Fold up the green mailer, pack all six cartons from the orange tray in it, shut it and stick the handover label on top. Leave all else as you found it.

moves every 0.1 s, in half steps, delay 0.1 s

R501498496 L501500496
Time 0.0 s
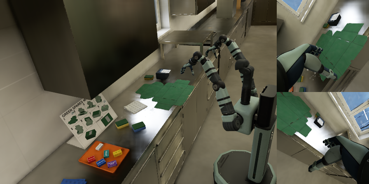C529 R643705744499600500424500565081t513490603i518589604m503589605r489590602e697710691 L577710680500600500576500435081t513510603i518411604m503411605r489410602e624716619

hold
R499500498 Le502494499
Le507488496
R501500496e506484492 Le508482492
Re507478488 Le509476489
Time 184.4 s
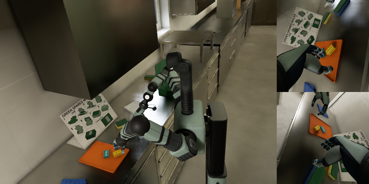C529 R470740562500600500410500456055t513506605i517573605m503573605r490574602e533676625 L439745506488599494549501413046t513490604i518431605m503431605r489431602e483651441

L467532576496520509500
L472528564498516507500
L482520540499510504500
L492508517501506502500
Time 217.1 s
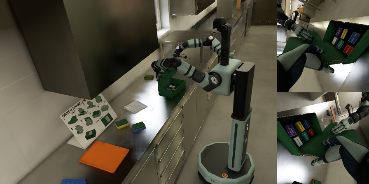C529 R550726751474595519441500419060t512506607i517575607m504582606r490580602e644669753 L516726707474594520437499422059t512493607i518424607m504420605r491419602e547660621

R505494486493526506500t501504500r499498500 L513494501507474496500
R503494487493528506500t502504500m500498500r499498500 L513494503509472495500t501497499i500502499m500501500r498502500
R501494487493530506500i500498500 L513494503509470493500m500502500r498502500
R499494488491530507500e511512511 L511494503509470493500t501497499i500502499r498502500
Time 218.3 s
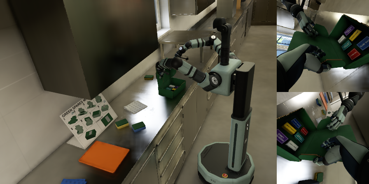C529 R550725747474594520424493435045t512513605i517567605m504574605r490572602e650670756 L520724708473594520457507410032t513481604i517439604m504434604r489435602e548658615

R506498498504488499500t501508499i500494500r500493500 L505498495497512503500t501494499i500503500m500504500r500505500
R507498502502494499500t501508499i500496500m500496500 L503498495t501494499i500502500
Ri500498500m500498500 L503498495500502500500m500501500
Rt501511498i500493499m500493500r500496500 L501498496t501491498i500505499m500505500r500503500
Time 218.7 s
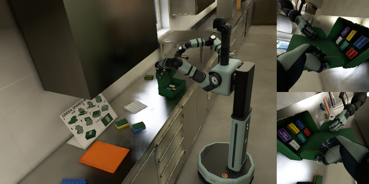C529 R551725748474594520430495429032t513519604i517560605m504567605r490564602e649670755 L520724707473594521450505413022t513476603i517443604m504439604r489441602e548658616

Rt501511498i500493499r500493500 Lt501491498i500505499r500504500
Rt501511497i500493499m500493499r500493500 Lt500491498i500505499m500505500r500505500
Rt501510497i500495499m500495499r500493500 Lt500492498i500504499m500504499r500504500
Rt500509497i500496499m500495499r500495500 Lt500493498r500504500
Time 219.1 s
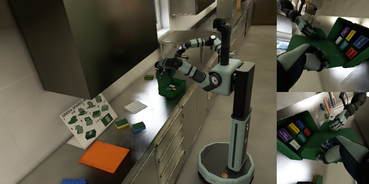C529 R551725748474594520430495429018t513526603i517553604m504560604r490557602e649670755 L520725707474594521450505414012t513471603i517449604m504444605r489446602e548658616

Rt500508498r500496500 Lt501493498i500503500m500503500r500503500
Ri500497500m500497500r500497500 Lm500502500
Rt500506499 Lt501494498i500502500m500502500r500502500
Rt500507498i500497500m500498500r500498500 Lt500494499i500503500m500502500r500502500
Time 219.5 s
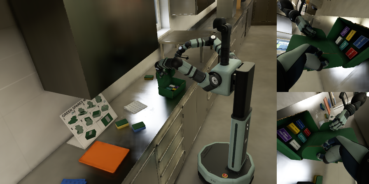C529 R551725748474594520430495429010t513529602i517549603m504555604r490552602e649670755 L520724707474594521450505413006t514468602i517452603m504448604r489449602e548658616

Rm500497500r500497500 Lm500502500r500502500
Rt500507498i500498499 Lt500494499m500502500r500502500
Ri500498499 Lt501493498i500503500m500503500r500503500
Rt501507498i500498500m500498500r500498500 Lt501492497i500503499
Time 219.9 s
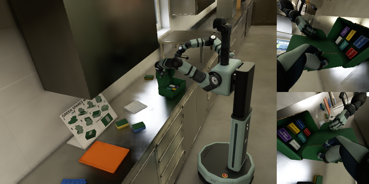C529 R551725748474594520430495429005t513532602i517546603m504552604r490550602e649670755 L520724707474594521450505413002t513466603i517453604m504450604r489452602e548658616

Li500504499m500502500r500503500
Ri500498500 Lt501492497i500504498m500502499
Rt500507498i500497499m500498500r499498500
hold
Ri500497499
Rt500508498i500496499m500499500r500499500
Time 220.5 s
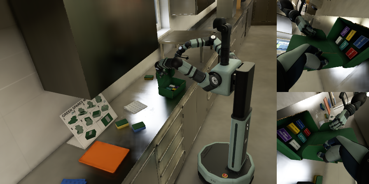C529 R551725748474594520430495429002t513533602i517545603m504549604r489547602e649670755 L520724707474594521450505413000t513466602i518454604m504453603r489455602e548658616

R503500497r500499500 L504500499
R513506488508500508500m500499500 L516506491505502509500i499504499
R528514475518500520500t501509497i500495499m500498500r500498500 L531514485514504521500
R539516468522498525500 L542516480520506528500
R538516467522496527500t501510497 L544516478521506530500r500501500
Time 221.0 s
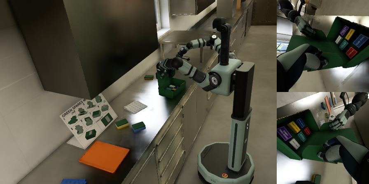C529 R553727746468591526430495429001t513533603i517545604m504548604r489546602e654670757 L522726706467591525449505414000t513466602i517454604m504453603r489455602e549657612

R534522472519498524500i500494498m500499500r500498500 L538522479518506526500t501491497i500505498
R529530477519498522500t501511496m500499500 L530530479515504523500e490518470
R526534480518498520500m500498500 L526534480515502523500
R526538480516498520500i499493498 L525538478517502522500m500501500
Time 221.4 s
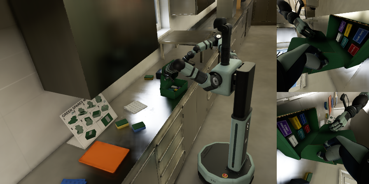C529 R560730740451578539432493427000t513533603i518545604m504547604r489543602e663672761 L530730702451578539445506417000t513466603i517454604m504453603r489456602e549658603

R523542485516498519500e514544521 L521542480516502520500
R518546491515500517500 L516544483514502519500t501492497
R518546491513500517500i500493497 L514544484513500517500
R522542490513500517500 L516544481513500517500
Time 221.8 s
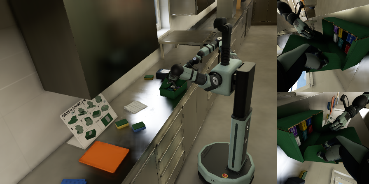C529 R565738737440565547434493425000t514533603i517545605m504545604r489543602e667680765 L534738698440564548443507418000t513466603i517453604m504454603r489456602e545665598

R517528493510500512500 L512530484510500512500i500506498
Ri499493497r501498499 L506512492504500505500
Rt501509497i499494497m500501500
Rt501511496i499493497 Lt501492497
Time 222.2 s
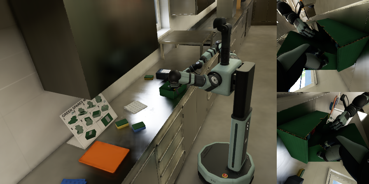C529 R568744736435556551434493425000t513533603i518545605m504545604r489543602e669687767 L535743695435556551442508419000t513465603i517454604m504454603r489456602e541674596

Rt501507498i500495498r500499500
Rt500503499i500498499
Rt500500499i500500501m500499500r500501500
Rt500499500i500501500m500501500
Ri500501500
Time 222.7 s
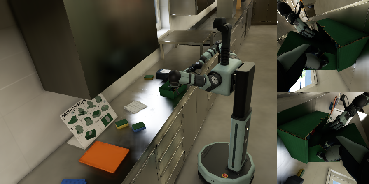C529 R568744736435556551434493425002t513532604i518545605m504546604r490543602e669687767 L535744695435556551442508419000t513466603i517454604m504454603r489456602e541674596

Ri500502499m500502500r500502500
Rt500499500i500503500m500503500r500503500 Lt502492497
Rt500495499i500508500m500506500r500508500
Rt500489500i500511501m500510501r500510500
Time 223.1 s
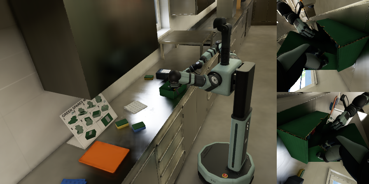C529 R568744736435556551434493425006t513529604i518547605m504548604r490546602e669687767 L535744695435556551442508419000t513466603i517454604m504454603r489456602e541674596

Rt500486499i500512500m500511501r500513500
Rt500487500i500508500
Rt500494500i500504500r500507500
R504498499t500501501 Lr500501500
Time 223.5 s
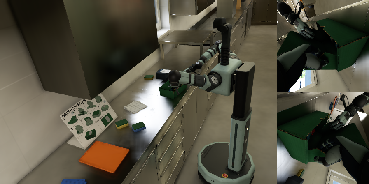C529 R567744736435556551435493425032t513515604i518560605m504559605r490559602e669687767 L535744695435556551442508419000t513466603i517454604m504454603r489455602e541674596

R531486483t500500501i500504501m499504501r500505500
R566470467t500501500i500503500m499503500r500503500
R570460485494504500500t500497500i500505500m500506500r500505500 Lr500502499
R556458516482512497500t500494500i500507500m500507500r500507500 Li500506497
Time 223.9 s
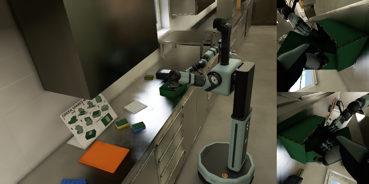C529 R576740732435557551434492425035t513515604i518563605m503563605r490564602e674686767 L535744695435556552442508419000t513466603i517454604m504454603r489456602e541674596

R545458535476514496500t500490500i500510500m500510500r500510500
R540458541474514497500t500489500i500511500m500511500r500511500 Li500506498
R540458541474516497500t500488500i500511500m500512500r500511500
R541456536476516496500t500488500i500511500m500512500r500511500
